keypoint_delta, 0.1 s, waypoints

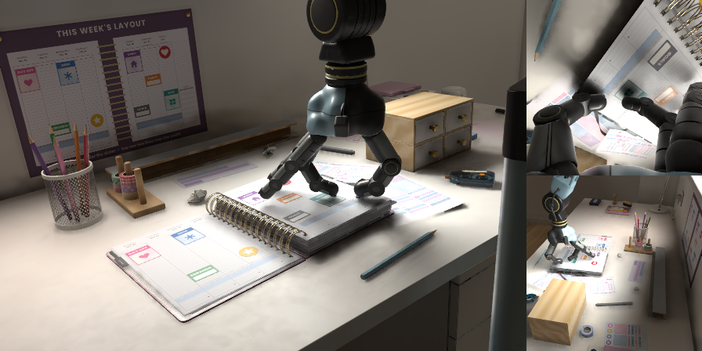R 102 326 745, -3 100 2, -96 -3 26, 23, tips 0 -24 158, 30 122 159, 0 22 160, -30 123 158. Base. Camera 361, -3 36 93, 100 9 0

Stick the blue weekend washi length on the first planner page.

R499505501503499499503500499t500500500i500503497m500501500r500502498 B501500500
